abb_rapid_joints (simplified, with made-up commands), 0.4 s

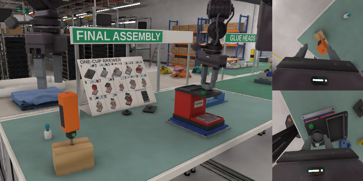R joints 106 13 -112 128 -69 -2 -43, 309 -28 199, 8 -2 -100, 90 -42 9, 41. L joints 116 57 -133 59 -79 22 -62, 522 543 264, 0 0 -100, 48 -88 0, 69. Torso joints 840. Base. Camera 4 858 374, 59 -77 -23, -79 -61 1
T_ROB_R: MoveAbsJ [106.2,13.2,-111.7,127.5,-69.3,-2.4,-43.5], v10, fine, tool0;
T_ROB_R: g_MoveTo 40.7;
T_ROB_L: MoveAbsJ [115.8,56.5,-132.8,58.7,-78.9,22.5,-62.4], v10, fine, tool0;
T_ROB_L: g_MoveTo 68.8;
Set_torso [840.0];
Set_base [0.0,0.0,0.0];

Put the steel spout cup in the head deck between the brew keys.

T_ROB_R: MoveAbsJ [104.8,15.4,-112.1,126.2,-67.7,-0.3,-46.7], v30, fine, tool0;
T_ROB_R: g_MoveTo 32.1;
T_ROB_L: MoveAbsJ [115.8,56.5,-132.7,58.7,-78.9,22.5,-62.3], v10, fine, tool0;
Set_base [0.0,-0.1,0.0];
